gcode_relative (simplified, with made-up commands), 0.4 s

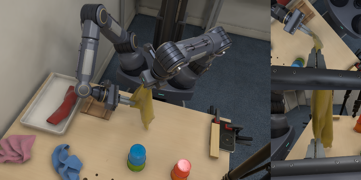R 428 -40 141, -29 89 -34, 95 31 0, 2. L 463 32 319, -25 -24 -94, -71 71 0, 2. Base. Camera 1049 124 988, -63 -16 -76, -31 95 6

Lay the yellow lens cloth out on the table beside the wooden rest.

T1 G91 G1 X1.4 Y-3.1 Z1.5 A0.0 B-0.2 C0.0 S25.6
T2 G91 G1 X0.0 Y0.0 Z0.0 A0.0 B0.0 C0.0 S2.9
